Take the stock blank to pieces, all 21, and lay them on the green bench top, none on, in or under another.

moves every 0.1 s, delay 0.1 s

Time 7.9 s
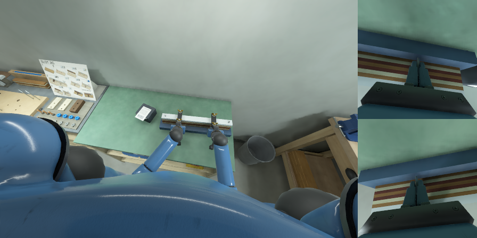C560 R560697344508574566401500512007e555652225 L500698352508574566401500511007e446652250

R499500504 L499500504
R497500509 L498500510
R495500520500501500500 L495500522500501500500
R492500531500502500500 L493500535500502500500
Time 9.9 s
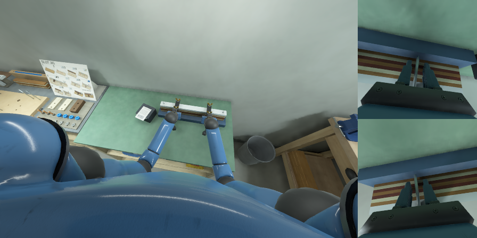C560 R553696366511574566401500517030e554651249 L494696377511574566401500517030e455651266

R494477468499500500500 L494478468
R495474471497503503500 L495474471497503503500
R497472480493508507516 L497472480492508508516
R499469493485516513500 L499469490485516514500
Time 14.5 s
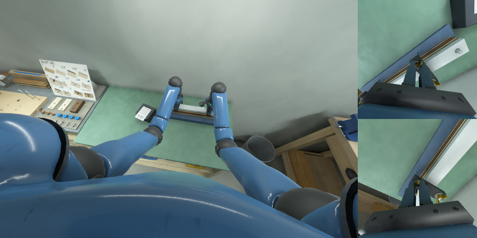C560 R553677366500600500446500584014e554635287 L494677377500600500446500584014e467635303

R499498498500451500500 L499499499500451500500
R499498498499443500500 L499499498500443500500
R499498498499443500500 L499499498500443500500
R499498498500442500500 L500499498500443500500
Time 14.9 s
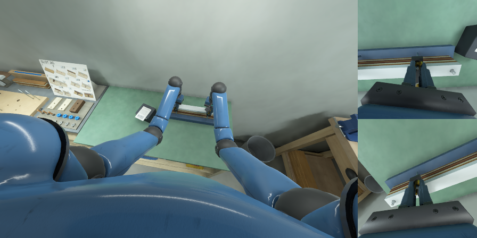C560 R553677365500600500405500531014e554635287 L494677376500600500405500530014e467635303

R500498498500443500500 L500499498500443500500
R500498498500443500500 L500499498500443500500
R500498498500443500500 L501499498500443500500
R500498498500443500500 L501499498500443500500
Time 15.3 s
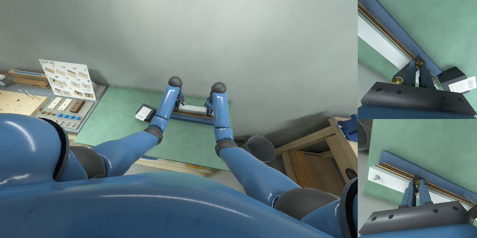C560 R553677366500600500415500447014e555635287 L494677377500600500416500446014e467635303

R500498498500443500500 L501499498500443500500
R500498498500442500500 L502499498501443500500
R500498498500442500500 L502499499501443500500
R500498499500443500500 L502499499500443499500
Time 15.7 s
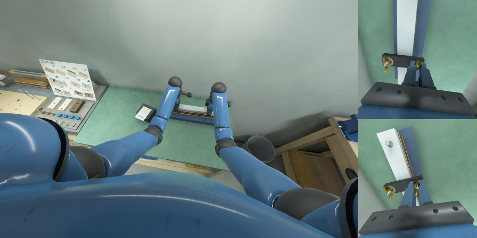C560 R553677366500600500476500403014e555635287 L494677376499600500476500403014e468635303

R500498499500443500500 L502499499501443499500
R500498499500443500500 L502499500501443500500
R501498499500447500526 L502499500501447500526
R501498499500467500500 L502499500501467500500
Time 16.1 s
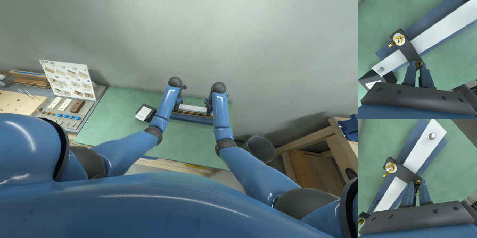C560 R553677366500600500567500426014e554635287 L494677376499600500567500426014e467635303

R500498499500489500500
hold
hold
L501500501500500500500
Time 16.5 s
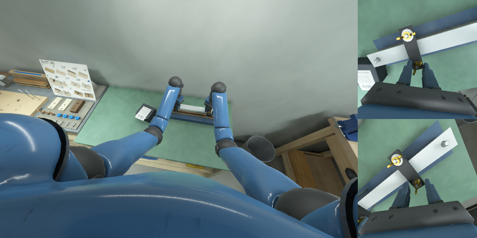C560 R553677366500600500580500440040e554635288 L494677376500600500580500440035e467635303

hold
R500500500
hold
hold
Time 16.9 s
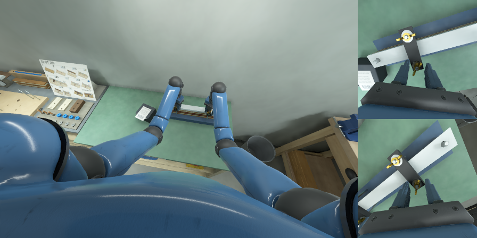C560 R553677365500600500580500440040e554635287 L494677377500600500580500440040e468635303

hold
R497498490 L497497490
R495496482 L495496481500501500500
R495497481500505500500 L495497481500505500500
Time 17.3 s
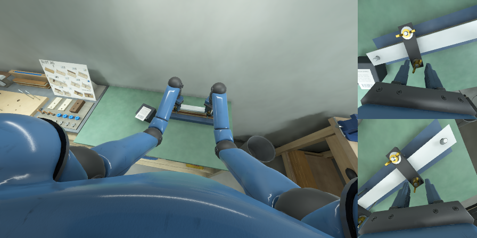C560 R552676362500600500580500440040e554636286 L493677374500600500580500440040e467636301

R498498485500510500500 L498498485500510500500
R504500486500512500500 L504500486500512500500
R510500486499513500500 L510500486500512500500
R512500489499513500500 L511500489499513500500
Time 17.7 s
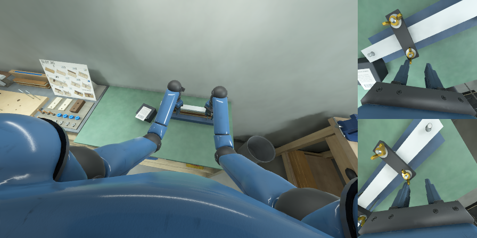C560 R553676356500600500570500429041e554640280 L494676367500600501570501429041e466639296

R512500495500512500500 L512500495499513500500
R519500506500512500500 L519499506500512500500
R526499516500513500500 L526499515500512500500
R520500516500513500500 L521499516500513500500
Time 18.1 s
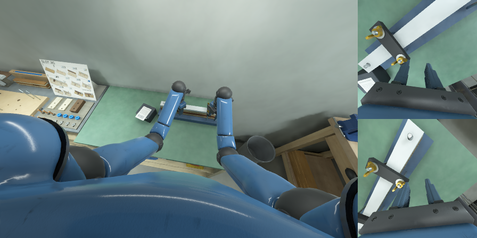C560 R558676356500600500557500418040e557641280 L499676367500600500557500418041e468639297

R508500513500512500500 L508500513500513500500
R497500513500512499500 L497500513500512499500
R490499515500512499500 L490499515501512499500
R487499512501512500500 L487499512501512500500
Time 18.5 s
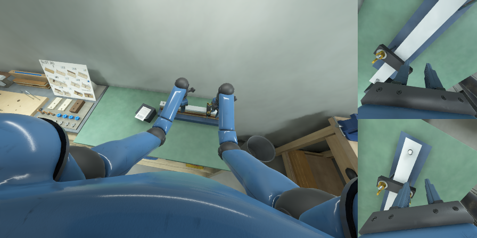C560 R562676362500600499540499409040e557637285 L503676372500600499541500409040e470635302

R485499506501513500500 L485499506500512500500
R475499499500513500500 L475500500500513500500
R466499494500512500500 L465500494500513500500
R469500491500512500500 L470500491500512500500
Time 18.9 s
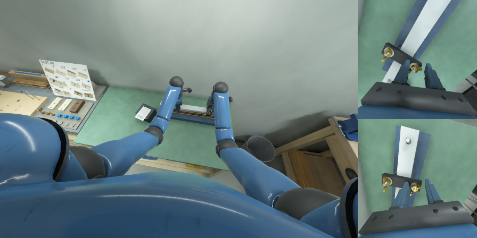C560 R553676364500600500519500402040e554636287 L494676375500600500519500402040e467635302

R481499490500512500500 L482500490500512500500
R492499486500512500500 L492499485500512501500
R498500482500512500500 L498499481500512501500
R502500484500512501500 L503500484500512500500
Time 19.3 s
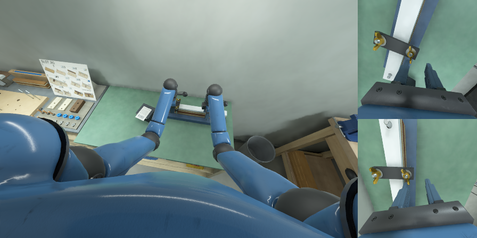C560 R547676359501600500501500400041e553638283 L488676370500600500501500400041e464639297

R507500489500512501500 L507500489500512500500
R519499492500512500500 L518499492500512500500
R529499493500513500500 L529499494499513500500
R525500497499513500500 L525499498499513500500
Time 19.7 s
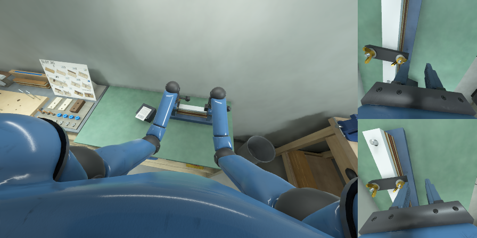C560 R552675355500600500482500402040e554641279 L493676366500600500482500402040e465641294

R514500504499512500500 L514499504500512500500
R507499512500512499500 L508500512500512500500
R504499517500513499500 L504500517500513500500
R500500517500513500500 L499500516500513499500
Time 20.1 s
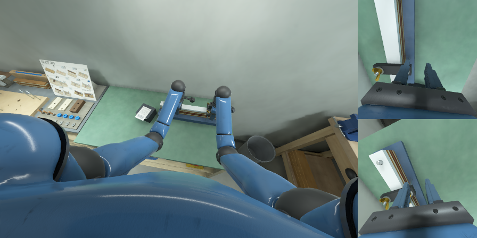C560 R557676358500600499464499407039e555640281 L498676369499600500464499407040e468638298

R494500515501512500500 L494500515501512499500
R482500517501512500500 L482499517501512500500
R471500520501513500500 L471499519500512500500
R472499515500512500500 L473500515500512500500
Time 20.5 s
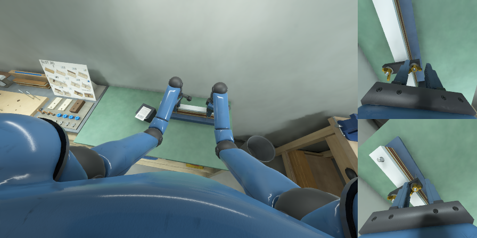C560 R552676365500600500446500416040e554636286 L493676376500600500446500416040e467636302

R479499506500512500500 L480501506500513500500
R484500495501512500500 L484500495500513500500
R486499488501512500500 L485499488501512501500
R491499487500513501500 L491498487501512501500
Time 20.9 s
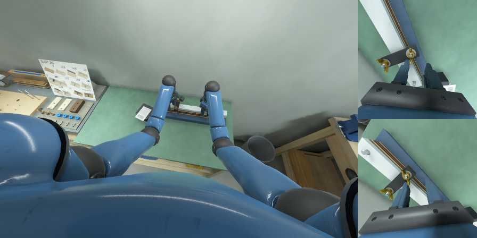C560 R544676365501600500431501428041e551634288 L485676376501600500431500428041e464636302

R497499488500513501500 L497498487500513500500
R507499481500513500500 L507499481499513500500
R516500474500513500500 L516500475499513500500
R516500481500513500500 L516500481500513500500
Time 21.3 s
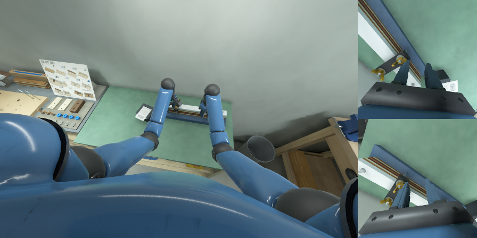C560 R544675360500600500419500441040e551638283 L485675371500600500420500441040e462639297

R512499493500513500500 L513499493500513500500
R513499503499514500500 L513499503500514500500
R515500510499514500500 L515500509500514500500
R512501513500514500500 L512501512500514500500
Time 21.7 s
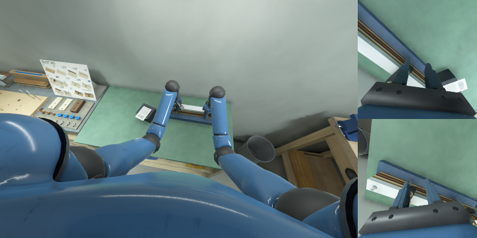C560 R550675357500600500408500461040e553640281 L491675368500600500408500461040e465640296

R507501514500515500500 L507500515500515500500
R500500524500515500500 L500499525500515500500
R494499535501515499500 L495499535500515500500
R492499531501515499500 L493499530500515500500
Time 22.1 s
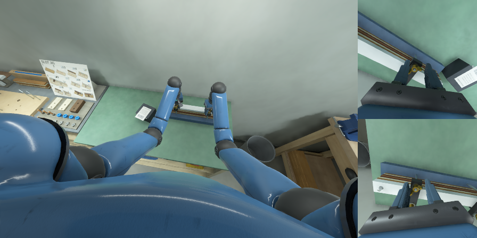C560 R552675366500600500401500483040e554636287 L493676377500600500401500483040e466636303

R492500518500516500500 L491500518500515500500
R487500509500516500500 L487500509501516500500
R483498504501517500500 L484499504501517500500
R486498500501518500500 L486499501500518500500
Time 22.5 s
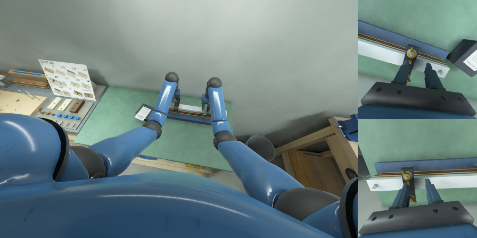C560 R547676373501600499400501508041e552630293 L489676383500600500400500508041e466631308

R490498497500518500500 L489499497500519500500
R490499485500519500500 L490499485500520500500
R489500475500521500500 L489500475500520500500
R493500478500522501500 L493500479500522500500
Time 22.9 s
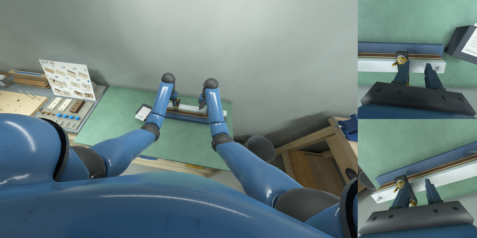C560 R543675369501600500407501537040e550631292 L484675380500600500407500537040e463633305

R501499488500523500500 L500499488500523500500
R509499493500525500500 L509499493500524500500
R515501495500526500500 L515500495500526500500
R516501499500528500500 L516500498499528501500
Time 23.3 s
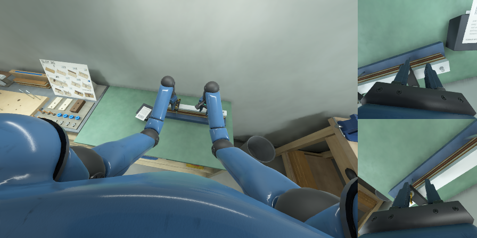C560 R544675365500600500426500568040e551635288 L485675376500600501426500567040e463637302

R515500502500530500500 L516500502499530501500
R525499508500532500500 L525499509500532500500
R532499511500531500500 L532499511500531499500
R517501504500519500500 L517501504501520499500
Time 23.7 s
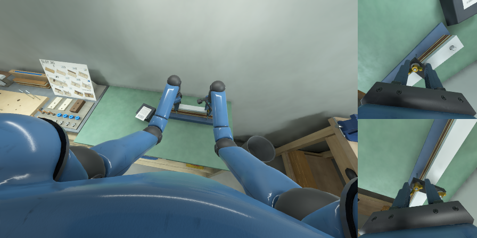C560 R554675367500600500465500594040e554635289 L495675378500600500465500594040e467635304

R496504494500506500460 L496503494501507500460
R490502493 L490502493500500500500
R493499496
L497500499
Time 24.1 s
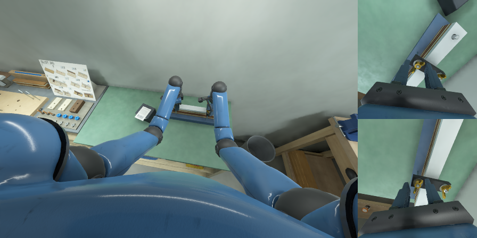C560 R553676365500600500476500597040e554635288 L494676377500600500476500597039e467635303

hold
hold
hold
L501500499
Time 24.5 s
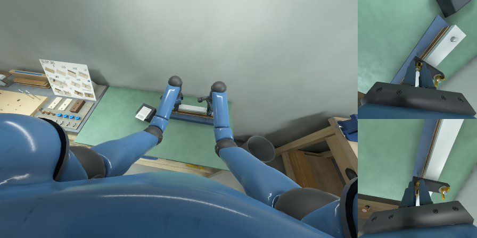C560 R553676366500600500476500597014e554635288 L494676377500600500476500597014e468635303

hold
hold
R502501500500486500500 L501500500500486500500
R502501500500472500500 L501500500500472500500
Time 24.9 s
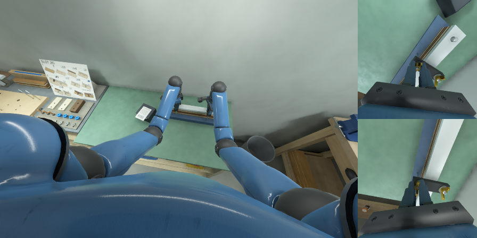C560 R553676365500600500473500596014e555635288 L494676376500600500473500596014e468635303

R502501500500468500500 L501500500500468500500
R502500500500470500500 L501500500500470500500
R502498500500481500500 L501498500500482500500
R502496500 L501496500500494500500
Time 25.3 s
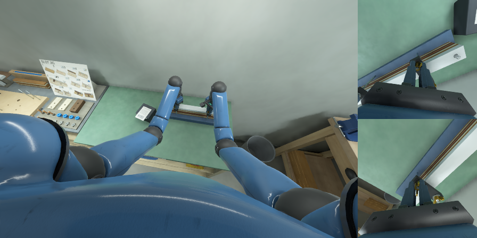C560 R553676365500600500434500575014e554635288 L494676377500600500434500575014e468635303

L501496500
hold
hold
hold
hold
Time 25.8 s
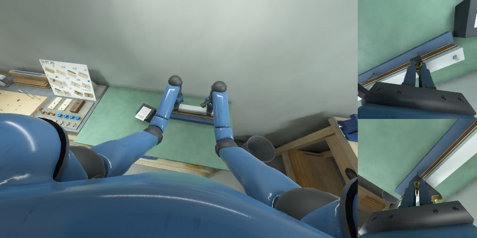C560 R553675365500600500433500574014e555635288 L494675376500600500432500573014e468635303

hold
L501499500
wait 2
R501490501 L501494500
R502482499501498499500 L501487500
R505481490505493498500 L501479500503500499500
R507488477507486498500 L503476498505500499500
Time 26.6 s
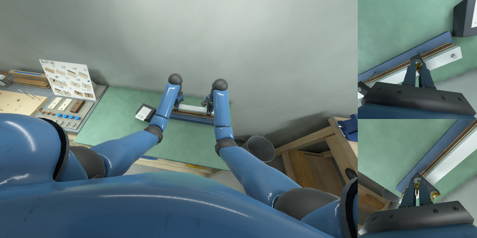C560 R553671365500600501432500573014e554635288 L494672377500600500432500573014e468634304

R511500461507474497500 L509489491501497500500
R515512449505464496500 L517506485497493501500
R517520444500456496500 L523521481497488501500
R517524444496450496500 L527529480498484500500
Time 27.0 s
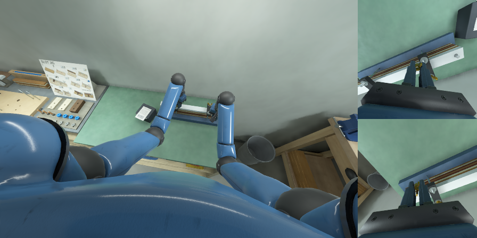C560 R559672347502599512406498535014e556645270 L500670373500600501427499568014e470635302

R517527446493448496500 L526534481499483499500
R516529448492447497500 L523536482500482499500
R515530449493447498500 L520538484500481500500
R514531450495448499500 L518539485500482500500
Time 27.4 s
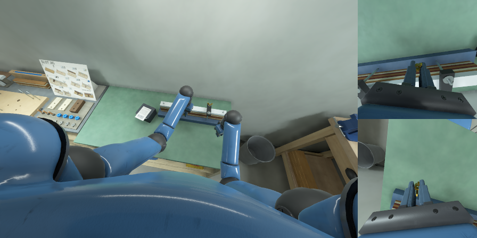C560 R566684323500600503410502457014e556651249 L511685364500600500411500546014e472638296

R514534451497450500500 L516540487500483499500
R514538453499453500500 L513542490500484499500
R512539462500461499500 L507538494501488500500
R508537473500470499500 L503530497501492500500
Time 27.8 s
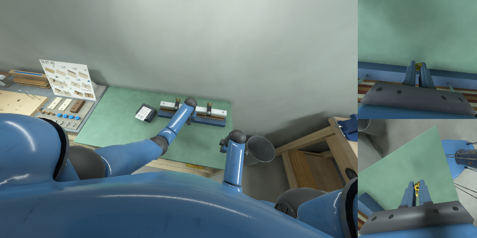C560 R572700302500600500461500408014e553652228 L517703359500600499402500522014e474639293

R504530485500482500500 L501522499
R501522495500493500515 L500514501500499499515
R500512500500498499512 L500507501500500500512
L500502500500500500500
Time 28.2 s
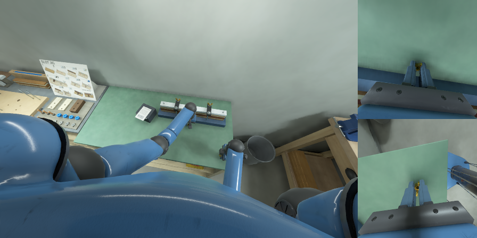C560 R574711297500600500483500401014e551651221 L518712359500600500401500517014e475639293

hold
hold
hold
hold
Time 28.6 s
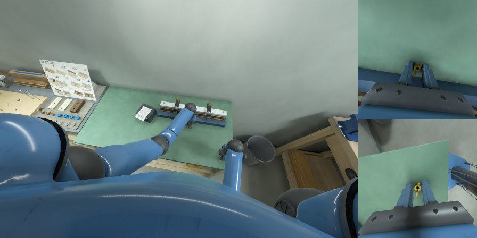C560 R574712297501600500483500401026e551651220 L518712359500600500401500517026e475639293

hold
R500491500 L500496500
R500482500500502500500 L500491500
R499472503500507500500 L500483500500501500500
R498464509500514500520 L499476500500503500520
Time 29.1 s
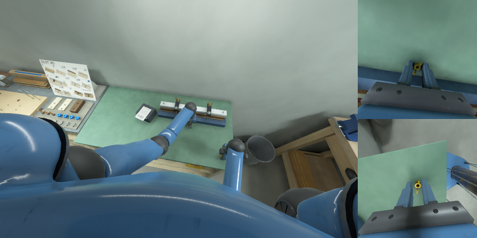C560 R574708297501600500482500402026e551651220 L518711359500600500401500517026e475639293

R496459521500524500500 L498469502500507500500
R493458534500533501500 L497464505500511500500
R491461545503539501500 L496461510500513500500
R490467550506542500500 L493462514499515500500
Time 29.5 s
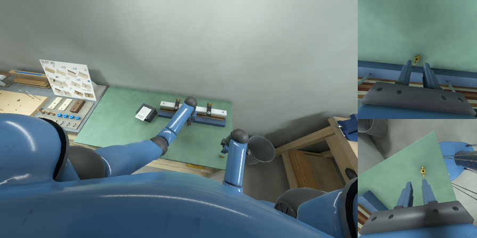C560 R572691306500600500449501414030e554652231 L517697360500600501404500527039e474639293

R489473553506545501500 L491464517499517501500
R489476555506547503500 L489466520500518501500
R489478556505548504500 L486469524500518500500
R489481556503548504500 L484472528500518500500
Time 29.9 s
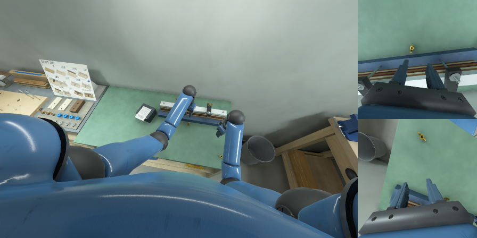C560 R568678329502600508406505465046e557651251 L513681367500600500414500550046e474636298

R489484558500548504500 L483476531500518500500
R489487559497546505500 L483481532500517500500
R488489559495544504500 L482486533500515501500
R488491558494541503500 L482490533500514501500
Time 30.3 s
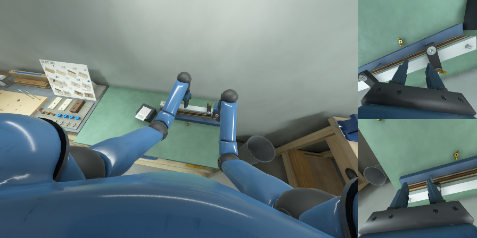C560 R563671355502600506407499536046e557642277 L506670380500600500430500572046e474628309

R489494554496535502500 L484496529500511500500
R491498547499528501500 L487501522500508500500
R493503532501518500500 L492505513501505500500
R496506518502510500500 L497505506501503500500
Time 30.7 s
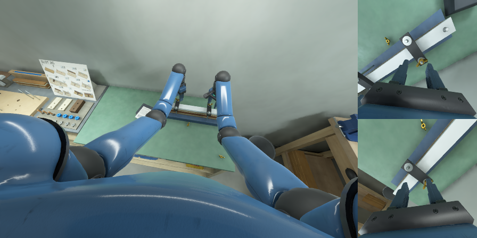C560 R558668378500600499439501579046e556624300 L499669393500600499444501583046e472620318

R499505507501505500500 L499503501
hold
hold
hold
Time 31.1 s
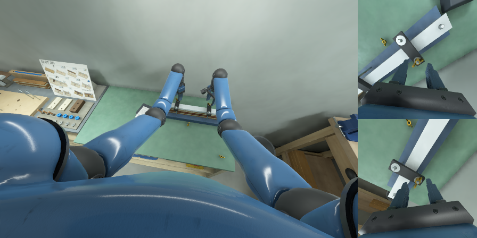C560 R557670384500600499447501585046e556620305 L498670395500600500446500584046e472619320

hold
hold
R500500500
R501500500 L499500500
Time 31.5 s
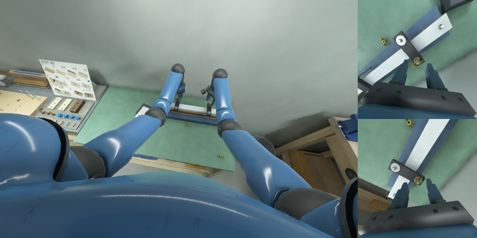C560 R557670384500600499447501585046e556620304 L498670395500600500446500584046e472619319

hold
hold
hold
R500507500 L500506500
R500514500 L500513500
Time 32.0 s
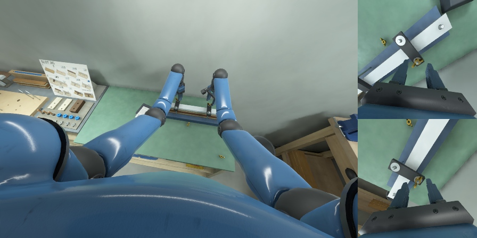C560 R557670384500600499447501585046e556620304 L498670395500600500446500584046e472619320

R500516500 L501516499
R500514500501500501500 L500514499
R500508499 L500508500
R500502499 L500502500
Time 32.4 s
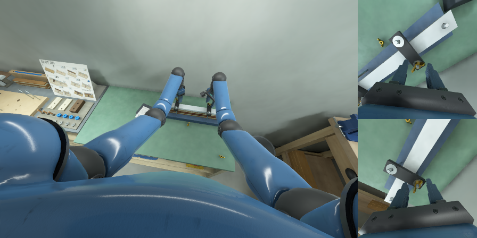C560 R557677384500600500447500584046e556620304 L498677395500600500446500584046e472619319

hold
R500500500500500499460 L500499500500500500460
R500500500500500499460 L500499500500500500460
R499499500500500500460 L500500500500500500460
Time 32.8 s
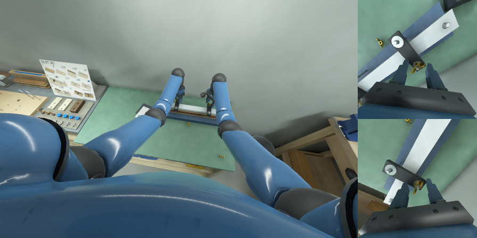C560 R557678384500600500447500585046e556621304 L498677395500600500446500584046e472619319

hold
hold
R500500499500500500469 L500499499500500500468
hold
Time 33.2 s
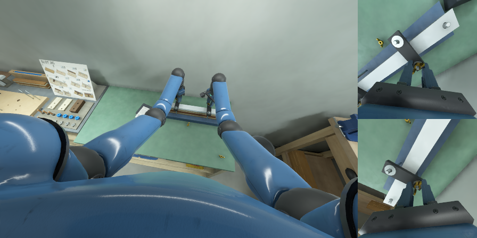C560 R557677384500600500447500585017e556620304 L498678395500600500446500584018e472619319

hold
hold
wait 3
R501500499500475500500 L500499499500476500500
R501500499500451500500 L500499499500452500500
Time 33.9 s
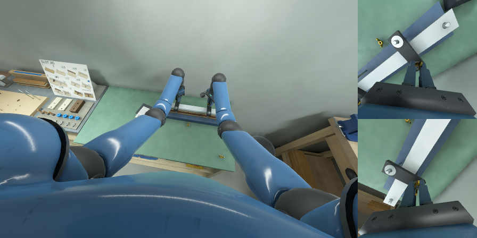C560 R557677384500600500447500585014e556621304 L498677395500600500446500584014e472619319

R501500499500444500500 L500499499500443500500
R500500499500443500500 L500499499500442500500
R500500499500443500500 L500499499500442500500
R500500499500443500500 L500499499500443500500
